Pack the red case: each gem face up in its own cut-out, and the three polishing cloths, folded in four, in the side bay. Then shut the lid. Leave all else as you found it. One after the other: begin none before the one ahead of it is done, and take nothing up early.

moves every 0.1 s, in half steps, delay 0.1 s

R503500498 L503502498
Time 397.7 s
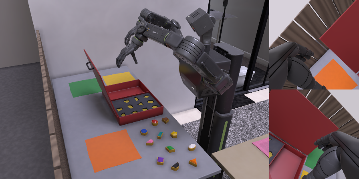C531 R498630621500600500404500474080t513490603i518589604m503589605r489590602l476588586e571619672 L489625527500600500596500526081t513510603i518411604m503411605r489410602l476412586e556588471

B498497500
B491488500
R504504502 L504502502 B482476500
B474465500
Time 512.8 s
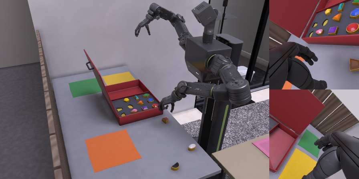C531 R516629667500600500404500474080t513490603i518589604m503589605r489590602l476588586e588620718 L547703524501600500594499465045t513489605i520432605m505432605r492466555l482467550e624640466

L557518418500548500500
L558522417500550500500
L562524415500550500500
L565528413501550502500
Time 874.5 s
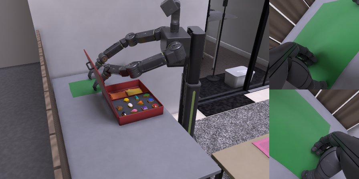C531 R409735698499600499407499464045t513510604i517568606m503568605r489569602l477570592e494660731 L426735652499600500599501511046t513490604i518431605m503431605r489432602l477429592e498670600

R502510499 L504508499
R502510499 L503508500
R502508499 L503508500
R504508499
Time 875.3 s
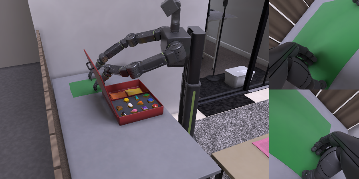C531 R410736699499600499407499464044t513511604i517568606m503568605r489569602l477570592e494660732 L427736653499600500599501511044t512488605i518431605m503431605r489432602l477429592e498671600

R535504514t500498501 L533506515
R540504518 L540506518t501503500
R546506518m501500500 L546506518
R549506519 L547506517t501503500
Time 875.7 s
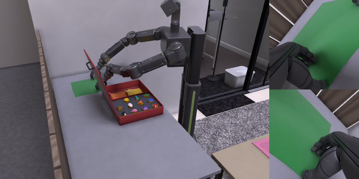C531 R415736701499600500407499464044t512511605i517568606m503568605r489569602l477570592e496658738 L432736655499600500599501511044t512489605i518431605m503431605r489432602l477429592e499672598

R551506519t500497500 L547506517t501503500
R551506519500500500500 L549506519t501503500
R550504520m499500500 L549506519t501503500
R550506520t501497500 L549506519
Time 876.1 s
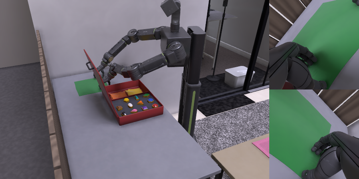C531 R422736704499600500407499464045t512511605i517568606m504568605r489569602l477570592e500655745 L439736658499600500599501511045t512490604i518431605m503431605r489432602l477429592e500673597

R549506519 L549506519t502503500
R550506518 L550506518
R550506518 L550506518
R551506519 L549506516
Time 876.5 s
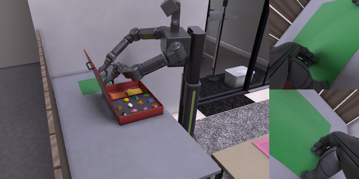C531 R428736706499600500407499464046t513510605i517568606m503568605r489569602l477570592e503655750 L445736661499600500599501511046t513490604i518431605m503432605r489432602l477429592e500674596

R549506519 L547506517
R549506519 L547506517
R549506519 L549506519t500502501
R550506520 L549506519
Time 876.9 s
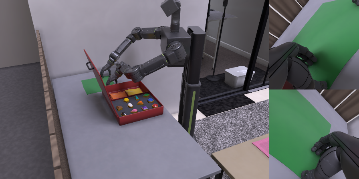C531 R436736709499600500407499464046t513510605i517568606m503568605r489569602l477570592e509655758 L453736664499600500599501511046t513490604i518431605m503432605r489432602l477429592e501676596

R550506520 L549506519
R549506519 L549506519
R549506519 L549506519
R549506519 L549506519
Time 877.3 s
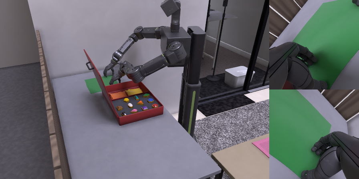C531 R443736712499600500407499464046t513510605i517568606m503568605r489569602l477570592e514655763 L460736667499600500599501511046t512490605i518431605m503432605r489432602l477429592e502678597

R550506520 L550506518
R550506520 L549506516t501501499
R549506519t500498499 L549506516
R549506519 L546504516
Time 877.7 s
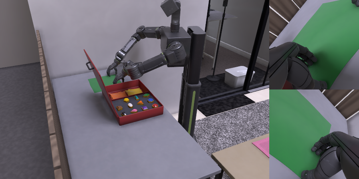C531 R450736715499600500407499464046t513510604i517568606m503568605r489569602l477570592e520655767 L467736670499600500599501511046t513490604i518431605m503431605r489432602l477429592e498671599

R549504519 L547504517
R549504519 L547504517
R545506517t499499501 L543504515
R539506516 L538504512t500501501
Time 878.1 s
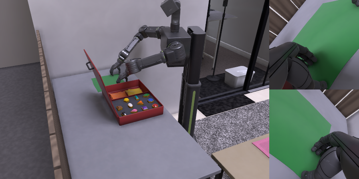C531 R457736718498600500407498464046t513510604i517568606m503569605r489569602l477570592e525654771 L474736672499600500599501511046t513490604i518431605m503431605r489432602l477429592e496664604

R533506511m501500500 L532504509
R526506508 L525504507
hold
hold
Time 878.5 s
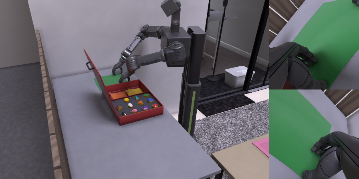C531 R461736719499600500407499464045t512511604i517568606m504569605r489569602l477570592e528654773 L478736674499600500599501511045t513489605i518431605m503431605r489432602l477429592e495661608

Rt501497500m499500500
hold
hold
R501492502 L502492499500498500500e494472509
R500480500t502498501 L498480497e492460509
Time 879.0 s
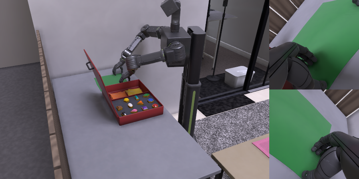C531 R461736719499600500407499464046t512510604i517568606m503569605r489569602l477570592e529654773 L478736674499600500599501511045t512490605i518431605m503431605r489432602l477429592e495661608

R494472499 L494472495501496502500e490454507
R488472497t500501500 L488472491501494502500t500500499e493466500
R468478491500500500500 L473478480501488502500e494476489
R447486485 L455486469500482500500t500499500e496486481
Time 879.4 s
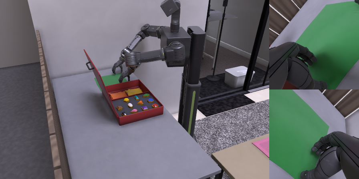C531 R459732719499600500407499464046t513509605i517568606m503569605r489569602l477570592e529652773 L476732673499600500599501514046t513491604i518431605m503431605r489432602l477429592e494655608

R423492480 L433492460500476500500e497490475
R411494476t500501500 L421496454500472500500e497488482
R411496476 L422498455500472500500e497484490
R422496478 L433498460500476500500e496476495
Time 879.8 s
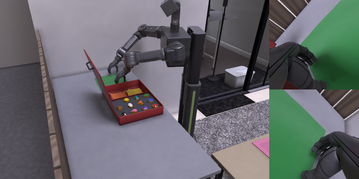C531 R447731716500600499407499464046t513510605i517568606m503569605r489569602l477570592e519652768 L465731667499600500596501527046t513490605i518431605m503431605r489432602l477429592e493653606

R440504482 L447504469500482500500e498488501
R456512488 L461512477500486500500e500496503
R470522490 L473522483e501512504
R482530493 L483530487501494502500e503524500
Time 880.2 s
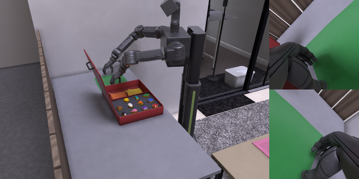C531 R439731714500600499407499464045t513510605i517568606m503569605r489569602l477570592e514652763 L459731663500600500594500535046t513490605i518431605m503431605r489432602l477429592e493651606

R489524496 L490524493e503524500
L496516495e503520498
hold
hold
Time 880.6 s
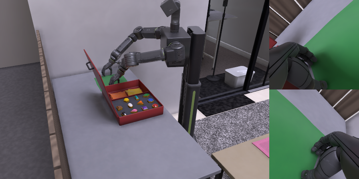C531 R437735714499600500407499464045t513510605i517568606m503569605r489569602l477570592e512654761 L457735662499600500593501537046t513490605i518431605m503431605r489432602l477429592e494655605

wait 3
R503502498
R503504498 L502504499
R502508499 L502508499
R502512499 L502512499499500498500
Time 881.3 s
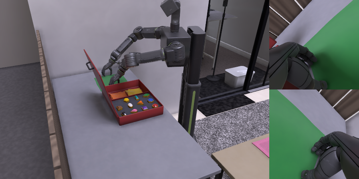C531 R437735714499600500407499464045t513510605i517568606m503569605r489569602l477570592e512655760 L457735662499600500593501537046t513490605i518431605m503431605r489432602l477429592e494655605

R502512499 L502512499
R502514499 L502512499
L502514499
R502512499
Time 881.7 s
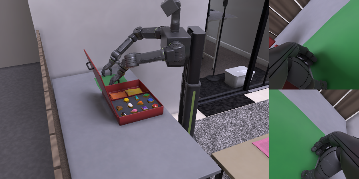C531 R437736714499600500407499464046t513510604i517568606m503569605r489569602l477570592e511655760 L457736662500600500593500537046t513490605i518431605m503431605r489432602l477429592e494656606

L502512499
Rm501500500 L502510499t499500500
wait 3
Rt500505500i500495500m500495500r500495500l500495500 Lt500495500i500505500m500505500r500505500l500504500
R501510502
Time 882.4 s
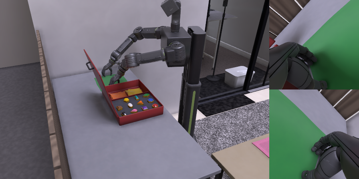C531 R437736714499600500407499464045t512510604i517568605m504568605r489569602l477570592e511655760 L457736662500600500593500537046t513490604i518431605m503431605r489432602l477430592e494656606

Ri500495500m500495500r500495500l500495500 Li500505500m500505500r500505500l500504500
Rt501505500i500495500m500496500r500495500l500495500 Lt500495500i500505500m500505500r500505500l500504500
R500510500i500495500m500496500r500495500l500495500 Li500505500m500504500r500506500l500504500
Rt500505500i500494500m500496500r500495500l500495500 Lt500495500i500505500m500504500r500506500l500504500
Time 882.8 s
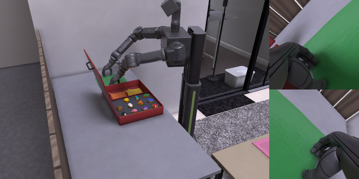C531 R437736714499600500407499464037t512512604i517562606m504562605r489562602l477563592e511655760 L457736662500600500593500537037t513487605i518437605m503438605r489439602l477435592e494656606

R502512499i500494500m500496500r500495500l500495500 Li500505500m500504500r500506500l500505500
Rt500505500i500494500m500496500r500495500l500495500 Lt500495500i500505500m500504500r500506500l500505500
Rt501505500i500494500m500496500r500495500l500495500 Lt500495500i500505500m500504500r500506500l500505500
Rt501506500i500494500m500496500r500495500l500495500 Lt500494500i500505500m500504500r500506500l500505500
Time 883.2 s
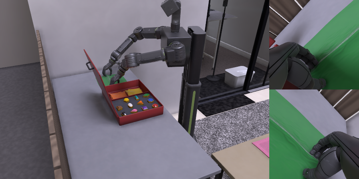C531 R437736713499600500407499464028t512515604i517556606m504557605r489555602l477556592e511655760 L457736662500600500593500537029t512485605i518443605m504443605r489447603l477441592e494656606

Rt501506500i500494500m500496500r500495500l500495500 L502512499t500494500i500505500m500504500r500506500l500506500
Rt501506500i500494500m500496500r500495500l500495500 Lt500493500i500505500m500504500r500506500l500506500
Rt501506500i500494500m499496500r500494500l500494500 L499512498t500493500i500505500m500504500r500506500l500506500
Rt500506500i500493500m499496500r500494500l500494500 Lt500492499i500505500m500504500r500506499l500506500
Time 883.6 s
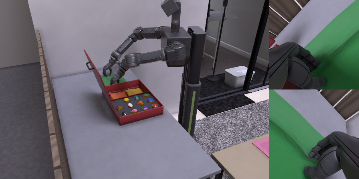C531 R437736713499600500407499464018t512520605i517549606m504552605r489549602l476550592e511655760 L457736662500600500593500537020t512482605i518449605m504448605r489454603l476449592e494656606

Rt500506500i500493499m500495500r500494500l500494500 Lt501492499i500505500m500504500r500506499l501506500
Rt500506500i500493498m500495500r500494500l501494500 Lt501493500i500505500m500505500r500505500l501506500
Rt500507500i500494498m500495500r500494500l501495500 L502510499t501495500i500505500m500505500l500506500
Rt500505500m500495500 Lt500494500i500506499m500505500l500505500
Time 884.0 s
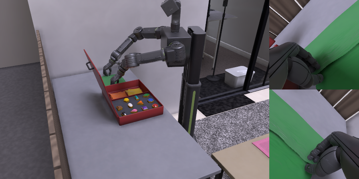C531 R437736713499600500407499464007t512525605i517542605m503546605r489541603l477542592e511655760 L457736662500600500593500537008t512475605i518454606m504454605r489461602l477456592e494656606

Rt500502499m500495500 Lt500492499i500507498m500505500
Ri500497499m500494500 Lt500497499m500505500
Rt501507498i500501500m500499499 Li500504499m500506500
Rt501513498i500499500m501499499 Lt500491498i499503499m500501499
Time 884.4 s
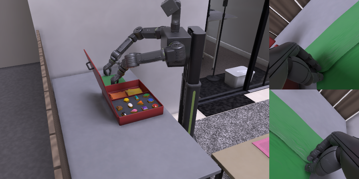C531 R437736713499600500407499464004t512524605i518540605m503541606r489538603l477540592e511655760 L457736662500600500593500537004t513475605i518458605m503458606r489462602l477460592e494656606

Rt501517496i499496499m501499499 Lt500486496i499504498m500501498
Lt501483496i499506498m500501498
Rt501516495m500497498
Ri500495498
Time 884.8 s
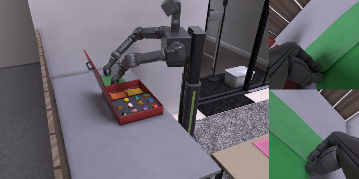C531 R437736713499600499407499464002t512526605i517540605m504542605r489538603l477540592e511655760 L457736662500600500593500537002t513473605i517459605m503458605r489462602l477460592e494656606

Lm501503499
hold
Lt500485495
Lm500504498
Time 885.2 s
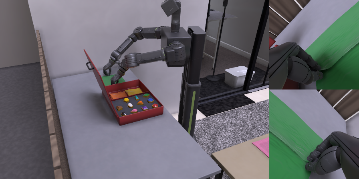C531 R437736713499600499407499464001t512527605i518540605m504541604r489538603l477540592e511655760 L457736662500600500593500537000t514471605i518458605m504458605r489462602l477460592e494656606

hold
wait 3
Rt502520494i499494497m500497499 Lt500483494i499509496m500504498
R501510502t502523492i499492497m500496499 L502510499t500480493i499510496m500505498
L502508499t500480492
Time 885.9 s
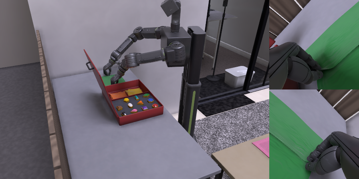C531 R437736713499600499407499464000t512527605i518540605m503540604r489538603l477540592e511655760 L457736662500600500593500537000t515469605i518458606m503458605r489462602l477460592e494656606

Rt503524491i499491496 Li499511495
R503510500m501496498 Li498512495m501505498
R503510500 Li498512495
R503508500t503521492
